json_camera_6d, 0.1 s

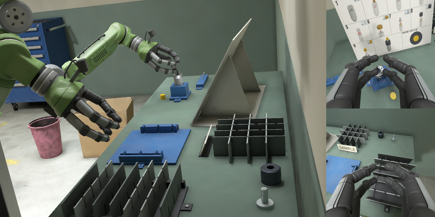R -115 40 865, 79 58 18, -2 32 -95, 17, tips 18 -16 146, 18 17 146, -18 17 146, -18 -17 146. L 39 -163 1524, 84 51 -20, -47 50 -73, 9, tips 18 13 147, 18 -13 147, -18 -12 146, -18 13 146. Base. Camera 469, -12 -94 -32
{"right": {"position": [-0.115, 0.040, 0.865], "rotation": [0.612, -0.744, -0.269, -0.021, 0.325, -0.946], "gripper": 0.017, "thumb": [0.018, -0.016, 0.146], "index": [0.018, 0.017, 0.146], "middle": [-0.018, 0.017, 0.146], "ring": [-0.018, -0.017, 0.146]}, "left": {"position": [0.039, -0.163, 1.524], "rotation": [0.270, -0.702, -0.659, -0.472, 0.500, -0.726], "gripper": 0.009, "thumb": [0.018, 0.013, 0.147], "index": [0.018, -0.013, 0.147], "middle": [-0.018, -0.012, 0.146], "ring": [-0.018, 0.013, 0.146]}, "base": [0.000, 0.000, 0.000]}

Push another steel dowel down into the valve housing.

{"right": {"position": [-0.113, 0.041, 0.866], "rotation": [0.614, -0.742, -0.267, -0.021, 0.323, -0.946], "gripper": 0.017, "thumb": [0.018, -0.017, 0.146], "index": [0.018, 0.017, 0.146], "middle": [-0.018, 0.017, 0.146], "ring": [-0.018, -0.017, 0.146]}, "left": {"position": [0.041, -0.145, 1.530], "rotation": [0.291, -0.703, -0.649, -0.479, 0.481, -0.735], "gripper": 0.009, "thumb": [0.018, 0.013, 0.147], "index": [0.018, -0.013, 0.147], "middle": [-0.018, -0.014, 0.147], "ring": [-0.018, 0.012, 0.146]}, "base": [0.000, 0.000, 0.000]}
